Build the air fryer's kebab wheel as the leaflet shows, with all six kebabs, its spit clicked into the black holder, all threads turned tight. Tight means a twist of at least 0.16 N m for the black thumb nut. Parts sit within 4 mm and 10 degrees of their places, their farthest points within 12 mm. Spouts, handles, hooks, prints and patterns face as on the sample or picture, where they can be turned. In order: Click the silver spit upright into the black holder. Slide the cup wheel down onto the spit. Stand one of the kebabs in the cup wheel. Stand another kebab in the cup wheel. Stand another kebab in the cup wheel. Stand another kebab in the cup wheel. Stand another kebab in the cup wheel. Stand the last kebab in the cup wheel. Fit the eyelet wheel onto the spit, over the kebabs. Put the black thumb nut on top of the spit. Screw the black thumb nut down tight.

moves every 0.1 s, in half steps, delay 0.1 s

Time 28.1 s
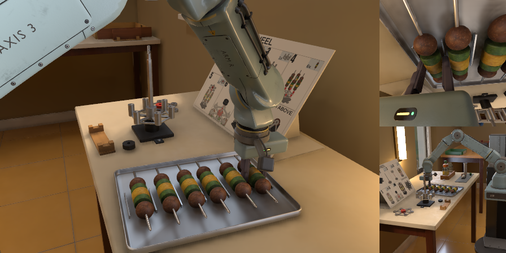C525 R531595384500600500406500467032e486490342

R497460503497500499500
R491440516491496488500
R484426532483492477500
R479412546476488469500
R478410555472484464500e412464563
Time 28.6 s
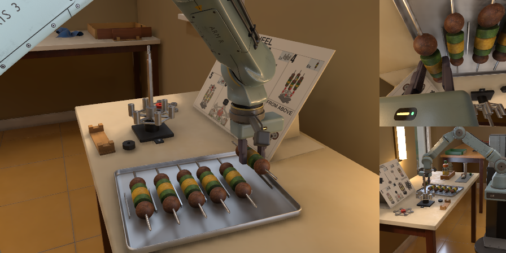C525 R529583388509599493407506464032e477482346

R478408566468482461500e413474564
R476410569469484462500
R478412574472484464500
R478416579470482464500
R478420583468480465500
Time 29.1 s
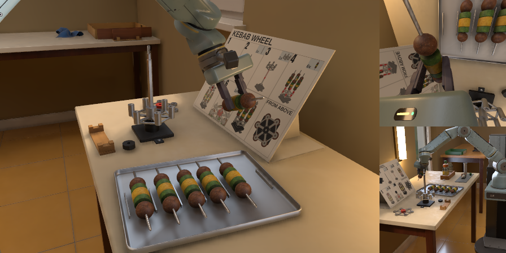C525 R523559405544585472419524447032e455476363

R474424586468480467500
R470430590468480467500
R466438592467482468500
R456452595462482467500
R448466596460480468500
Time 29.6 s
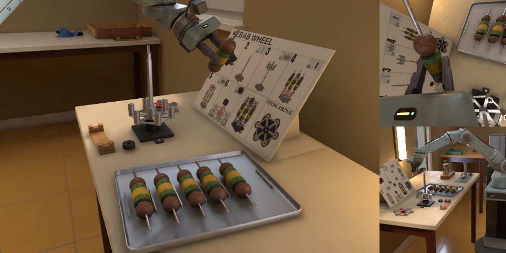C525 R515539429573557461439528426032e438486381

R438488587461482470500
R428510576461486470500
R418534560462488473500
R414554543464492479500
R422560520472496483500
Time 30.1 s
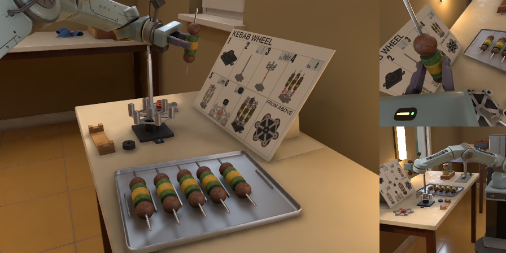C525 R497538452590518460458512410032e421510397

R433560510478498487500
R449546502486500490500
R468530501492500495500
R487514499
hold
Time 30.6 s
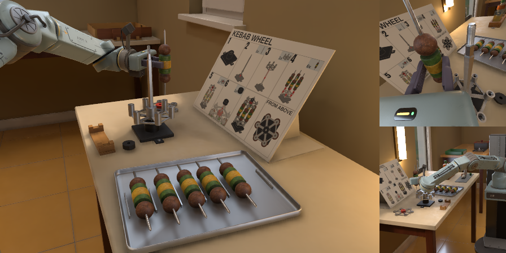C525 R480551455592500460460500408032e409522402

hold
hold
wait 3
R501510502499500498500
R501522504499498496500
R501532502
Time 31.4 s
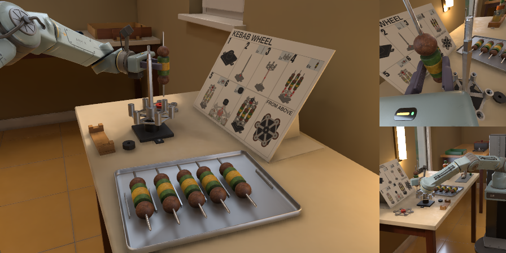C525 R480552454592500460460500408032e408523402

R500532500
R500534500
R500530500
R500516500
R500506500500500500510
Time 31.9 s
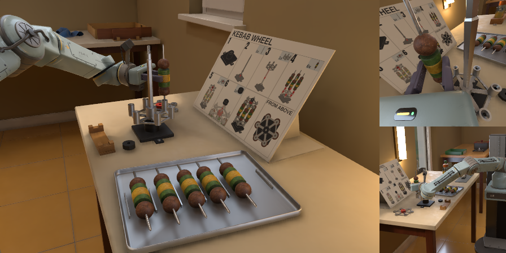C525 R480561455592499461461500408032e409529403

R500500500500500500508
hold
hold
hold
hold
R481500505
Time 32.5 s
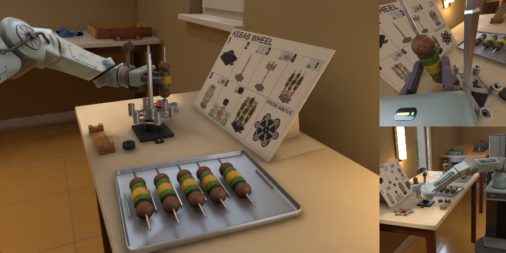C525 R480561455592499461461500408041e409530403

R459500509503500501500
R437504496507502506500e470476494
R428506473512504510500
R427506448523508517500
R433508429530510523500
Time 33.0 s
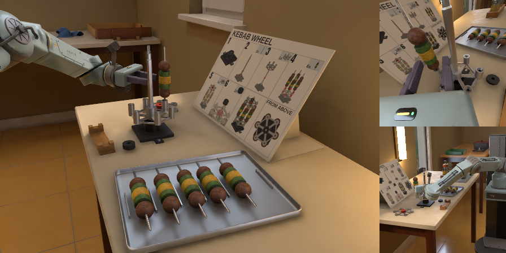C525 R468562453592504460460503408041e402524402

R456510412534512528500
R483512402539514530500
R514514399540518534500
R535516399541518536500
R555518407541518536500e599400427
